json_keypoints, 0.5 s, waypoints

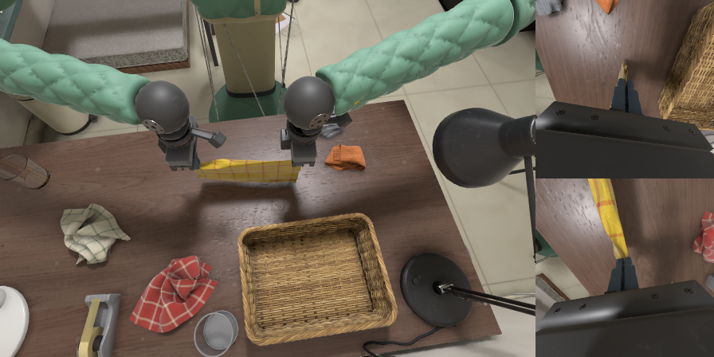R 688 -142 154, 1 0 -100, 100 -6 1, 2. L 703 108 154, 1 0 -100, 100 -6 1, 2. Base. Camera 997 16 740, -40 2 -92, 9 100 -1
{"right": {"points": [686.8, -142.4, 274.3, 677.1, -141.7, 154.2, 699.3, -143.1, 154.4]}, "left": {"points": [701.5, 107.7, 274.1, 713.8, 107.2, 154.2, 691.6, 108.5, 154.0]}, "base": [0.0, 0.0, 0.000]}

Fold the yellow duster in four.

{"right": {"points": [653.6, -142.0, 239.5, 667.1, -142.8, 119.8, 686.7, -144.0, 123.7]}, "left": {"points": [668.3, 111.6, 239.2, 701.4, 109.3, 123.4, 681.3, 110.5, 119.5]}}
